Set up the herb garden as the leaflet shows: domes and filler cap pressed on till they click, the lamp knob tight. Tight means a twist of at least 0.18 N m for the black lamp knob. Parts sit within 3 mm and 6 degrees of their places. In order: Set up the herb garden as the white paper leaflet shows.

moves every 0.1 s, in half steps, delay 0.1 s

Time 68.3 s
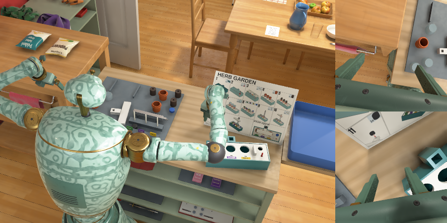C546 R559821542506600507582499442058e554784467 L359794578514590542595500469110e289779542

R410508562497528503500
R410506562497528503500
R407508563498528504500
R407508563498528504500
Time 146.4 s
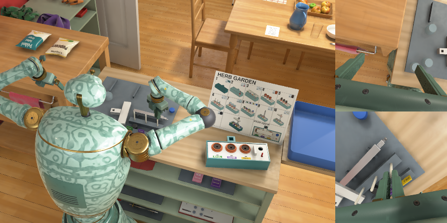C546 R493824554500600500567500426006e546771505 L359794578514590542595500469110e289779542

R578452465
R591468460500500500500
R596478458
R598482459
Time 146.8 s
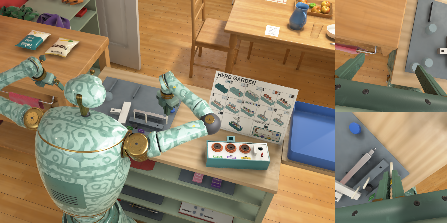C546 R508813548499600500567501426006e550769490 L359794578514589542595500469110e289779542

R599484457
R599486457498500499500
R598486459
R598484459
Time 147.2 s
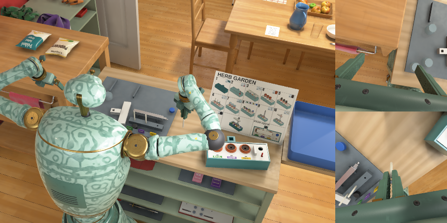C546 R529810539499600500567501426006e553773473 L359794578514589542595500469110e289779541

R598484459
R599486457
R599486457
R601486458500500500500
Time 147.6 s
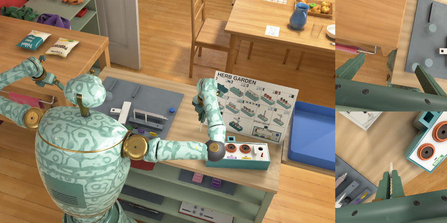C546 R550806530499600500567501426006e553777463 L359794578514589542595500469110e289779541

R600486460
R601488458499500497500
R601490458
R601494458
